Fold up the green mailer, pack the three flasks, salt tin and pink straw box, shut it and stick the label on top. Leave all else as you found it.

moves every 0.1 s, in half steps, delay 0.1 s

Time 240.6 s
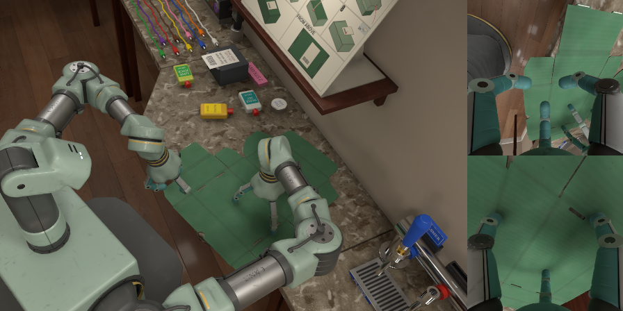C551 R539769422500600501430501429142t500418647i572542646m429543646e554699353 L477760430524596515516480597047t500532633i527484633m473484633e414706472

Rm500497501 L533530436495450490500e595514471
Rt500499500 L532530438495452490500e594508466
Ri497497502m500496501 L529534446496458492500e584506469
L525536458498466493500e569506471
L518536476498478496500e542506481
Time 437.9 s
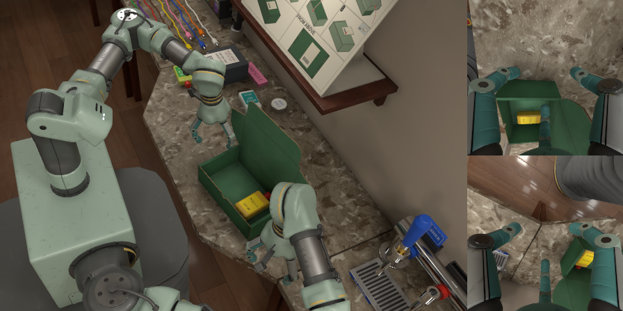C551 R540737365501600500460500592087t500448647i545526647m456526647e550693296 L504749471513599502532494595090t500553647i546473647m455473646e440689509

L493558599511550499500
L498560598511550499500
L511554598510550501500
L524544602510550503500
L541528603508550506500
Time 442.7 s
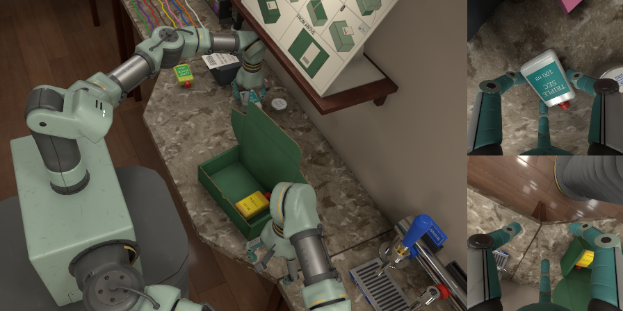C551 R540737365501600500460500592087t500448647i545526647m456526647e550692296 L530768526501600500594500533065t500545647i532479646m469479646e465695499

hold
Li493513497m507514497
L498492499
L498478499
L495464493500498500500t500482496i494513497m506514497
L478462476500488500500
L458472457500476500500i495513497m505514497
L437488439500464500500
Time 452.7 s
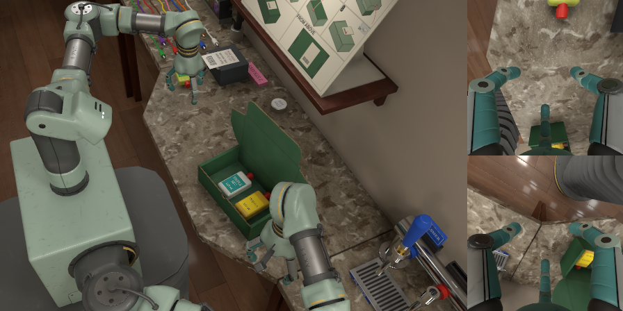C551 R540737365501600500460500592087t500448647i545526647m456526647e550693296 L480749518500600500566500576090t500554647i546474646m454474647e410688511

L465512625500550500500
L466510621500548500500
L468510612501544498500e524494502
L470510600503540500500
L475508589503536500500
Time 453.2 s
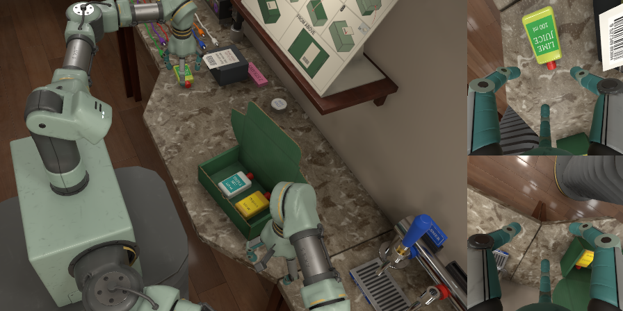C551 R540737365501600500460500592087t500448647i545526647m456526647e550693296 L474752543500600499586500551090t500554647i546474646m454474647e410688511

L478506576503532500500
L484512557502524501500
L489516535
L494518516500508500500
L496512505
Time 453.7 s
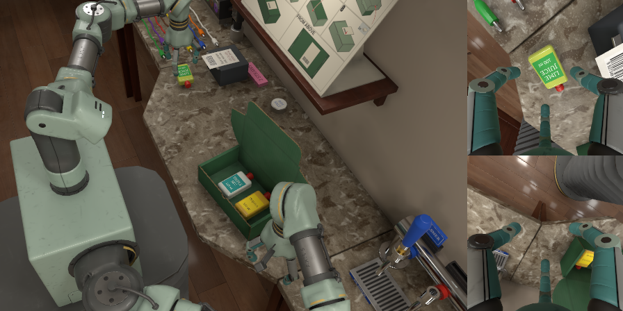C551 R540737365501600500460500592087t500448647i545526647m456526647e550693296 L470755556500600499594500535090t500554647i546474646m454474647e416688512

L500504500501502498500
hold
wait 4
L498494496
L500494494
hold
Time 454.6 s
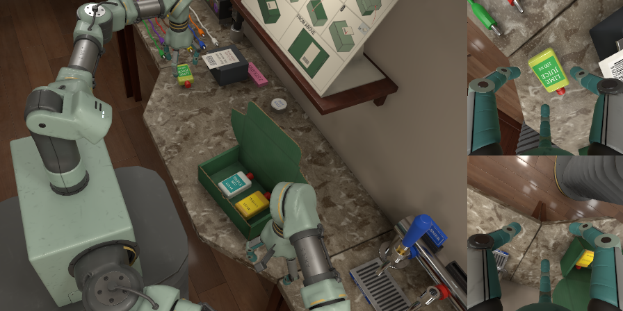C551 R540737365501600500460500592087t500448647i545526647m456526647e550693296 L470756557500600500594500533090t500554647i546474646m454474647e416689512

hold
hold
Lt500504500i504498500m496497500
L498496496t500513500i511493500m488493500
Lt500516500i514492500m486492500
hold
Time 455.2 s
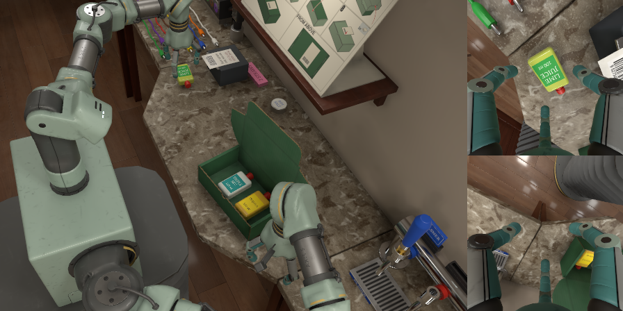C551 R540737365501600500460500592087t500448647i545526647m456526647e550693296 L470756557500600500594500533105t500561647i552470647m448470647e416689512

hold
hold
hold
hold
L498498496
L491512492
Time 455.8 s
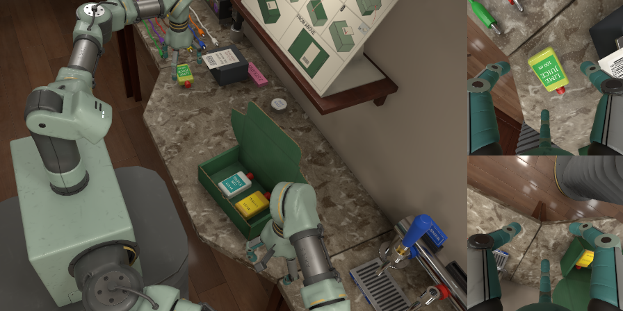C551 R540737365501600500460500592087t500448647i545526647m456526647e550693296 L470756557500600500594500533123t500570647i560465647m440466647e416689512

L483530489
L482544490
L485548493
L492544494
L497536495
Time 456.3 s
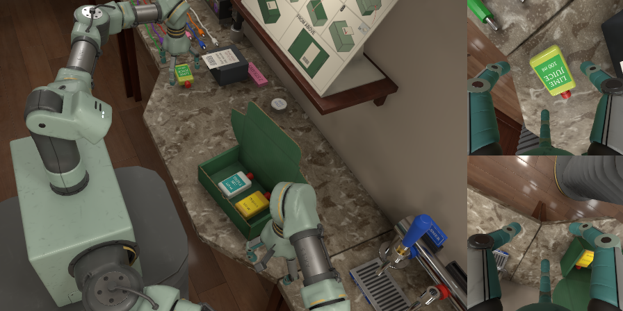C551 R540737365501600500460500592087t500448647i545526647m456526647e550693296 L468762556500600500594500533123t500570647i560465647m440466647e414691512

L498522496
hold
hold
hold
hold
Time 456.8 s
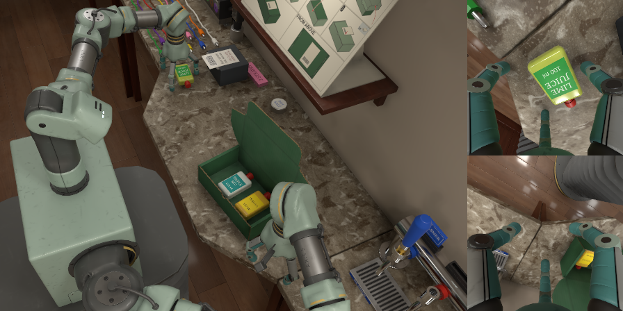C551 R540737365501600500460500592087t500448647i545526647m456526647e550693296 L468768555500600500594500533123t500570647i560465647m440466647e414693512

L503496497t500490500i493504500m507504500
L506496500t500487500i490506500m510505500
L508496499i490506500m510505500
L507496501t500494500i491505500m509505500
L507496501t500497500i496503500m504502500
L507496501t500497500i496502500m504502500
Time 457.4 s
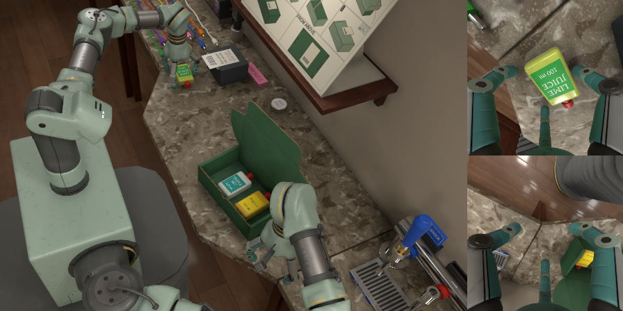C551 R540737365501600500460500592087t500448647i545526647m456526647e550693296 L469768556500600500594500533097t500557647i548472647m452472647e415693512

L507496501t500503500i495503500m504503500
L506496500t500491500i481511498m519511498
L506496500t500497500i499500500m500501500
Lt500488499i491505499m510506499
Lt500502499i509495500m491495500
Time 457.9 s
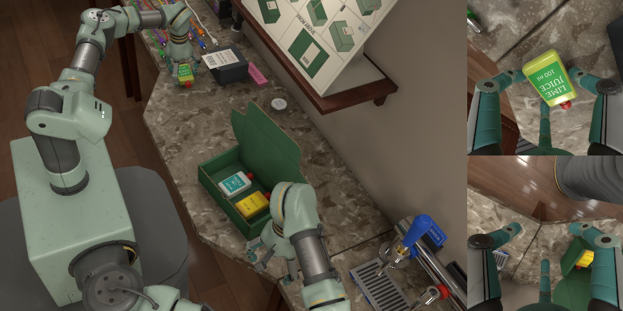C551 R540737365501600500460500592087t500448647i545526647m456526647e550693296 L471768556500600500594500533077t500551647i538478646m461478647e417693512

Li507496500
L500496497t500505500i509495500m491495500
Li504498500m496498500
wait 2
Lt500491500i492504500m507504500
Lt500488500i489506500m511506500
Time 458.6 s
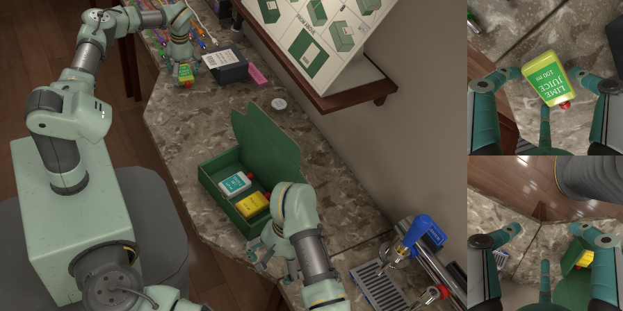C551 R540737365501600500460500592087t500448647i545526647m456526647e550693296 L471768556500600500594500533090t500553647i546474646m454473646e418693512

Lt500488500i489506500
Lt500500499i499501500m501500500
Lt500496499i496504499m504504499
Lt500490498i490508498m510508498
Lt500486498i486510497m514510497
Li488509497m512509497
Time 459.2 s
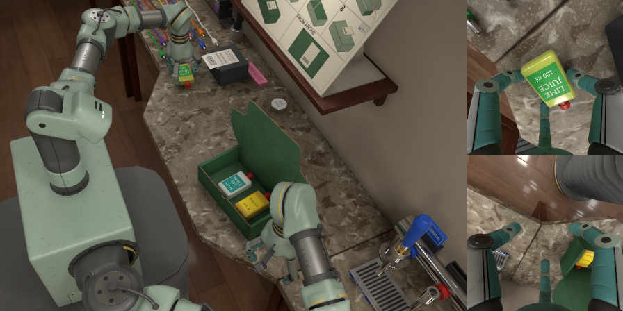C551 R540737365501600500460500592087t500448647i545526647m456526647e550693296 L471768556500600500594500533072t500546646i536478646m463478646e418693512

Lt500481497i488511497m512511497
Lt500481496i490512497m508511497
Lt500483497i491513497
Lm507512497
Li492514497m507513497
hold
L500492497i493514497m506513498
L498476499
L499460492i494514497m505512498
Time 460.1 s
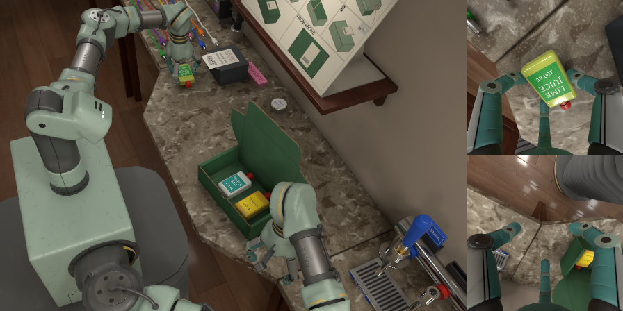C551 R540737365501600500460500592087t500448647i545526647m456526647e550693296 L471768556500600500594500534065t500546647i531479646m468480646e418693512

L506450465500490500500
L513450432500478500500
L521456400500468500500i495514497m504513497
L526460376500460500500
L529464363500454500500
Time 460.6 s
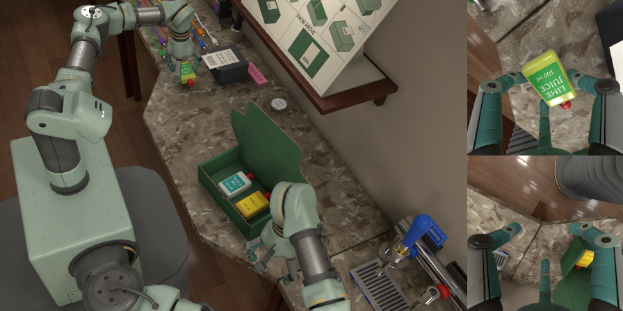C551 R540737365501600500460500592087t500448647i545526647m456526647e550693296 L473760549500600500591500542065t500546647i532480646m468480646e413690512

L530466355500452500500
L533466355500450500500
L533468355499450502500e513488500
L533468355499450502500e527484502
L533468355500450500500
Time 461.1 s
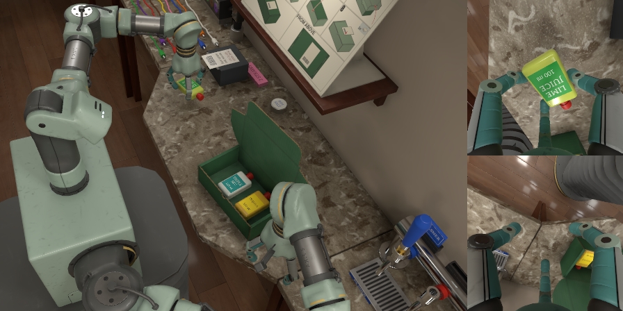C551 R540737365501600500460500592087t500448647i545526647m456526647e550693296 L479754521500600500573500569065t500547647i532481646m468481646e409689511

L536468355500450500500
L537468356498450499500
L542470357498448499500
L546470358498448499500
L552472361499448502500
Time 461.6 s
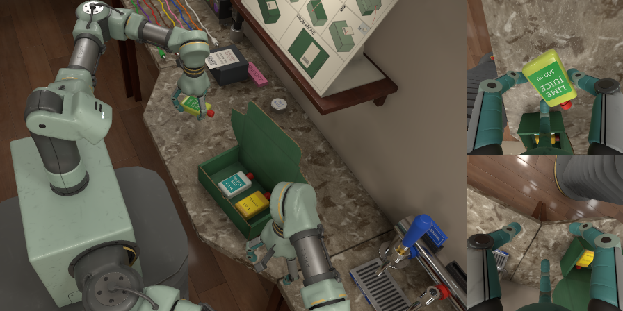C551 R540737365501600500460500592087t500448647i545526647m456526647e550693296 L487748492500600500545500589065t500547647i532481646m468481646e419687512

L557472365499448502500e625484482
L562474367499446502500t500481496i495513497m503512498
L566476370498446499500
L570482373498446499500
L573488376498448499500
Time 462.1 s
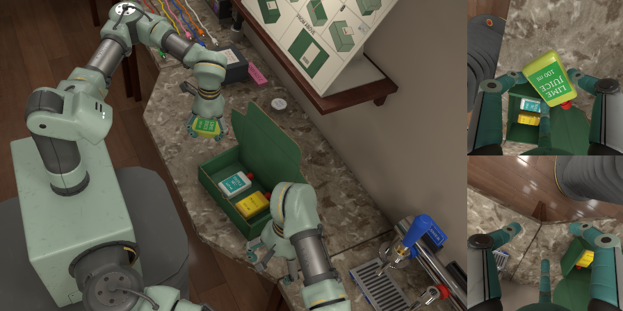C551 R540737365501600500460500592087t500448647i545526647m456526647e550693296 L499743466499600500511500599065t500547647i532481646m468481646e443684508

L578494380500448500500
L581498382500448500500
L581502385501448498500
L580506390500450497500
L575506398500454497500
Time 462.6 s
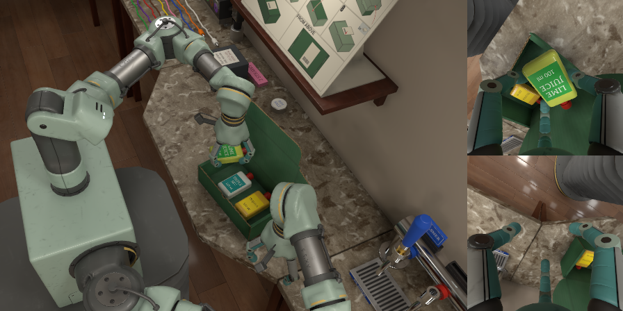C551 R540737364501600500460500592087t500448647i545526647m456526647e550693296 L514743442499600500475500597065t500547647i532481646m468481646e470686496

L569508409498458499500
L559508421498462499500
L551506433498468499500
L542506444500474500500
L533504457500480500500
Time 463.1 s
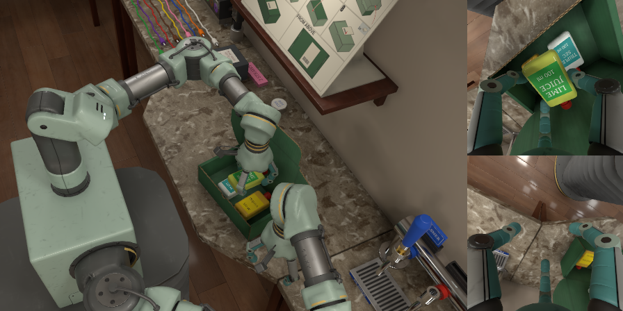C551 R540737364501600500460500592087t500448647i545526647m456526647e550693296 L528745424500600500448500586065t500547647i532481646m468481646e487690481

L520502473501486498500
hold
hold
L498496499498500499500
hold
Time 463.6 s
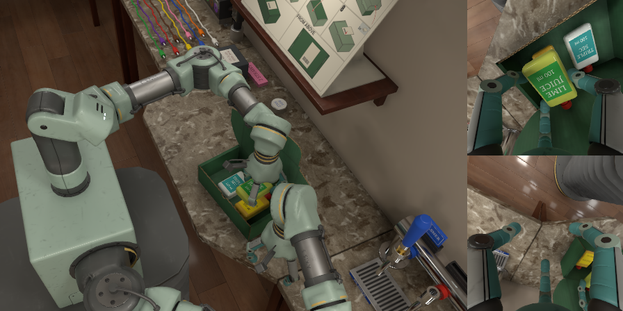C551 R541737364501600501460500592087t500448647i545526647m456526647e550693296 L533746418500600500440500580065t500547647i532481646m468481646e492691475

hold
L499516504
L500536506
L499552507
L499556504500502500500
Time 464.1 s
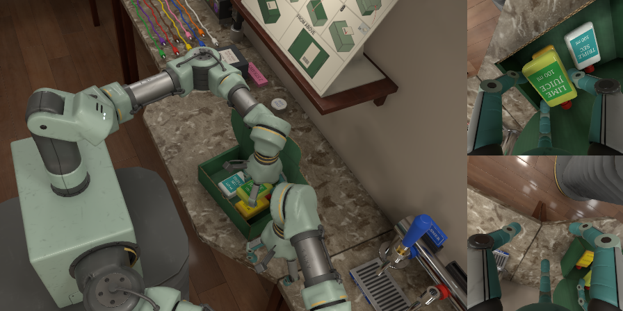C551 R540737364501600501460500592087t500448647i545526647m456526647e550693296 L533748418500600500440500580065t500547647i532481646m468481646e492692475

L497550503
L497544500
L497532500
L497524500
L497514500
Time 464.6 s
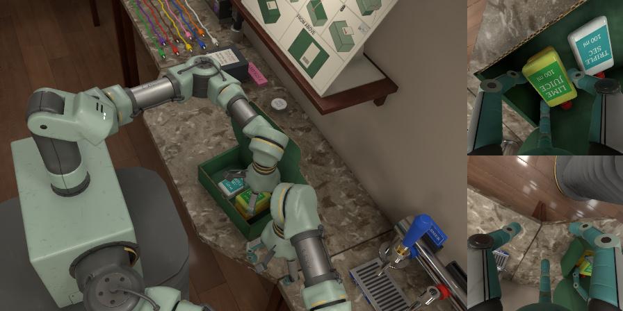C551 R540737364501600501460500592087t500448647i545526647m456526647e550693296 L533758419500600500441500581065t500547647i532481646m468481646e491699475

hold
hold
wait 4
L497498503
hold
hold
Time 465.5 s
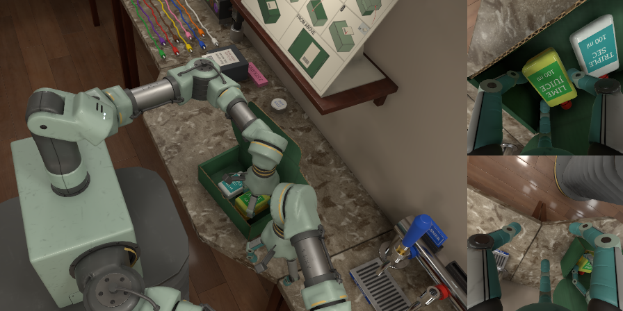C551 R540737364501600501460500592087t500448647i545526647m456526647e550693296 L533760419500600500441500581065t500547647i532481646m468481646e491701475

L496496502
hold
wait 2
R507496480 L497498500t500490499i497505499m502505499
R518496457 L497492500t500501500i499500500m501500500
R530498434 L497468500t500502500i501499500m499499500
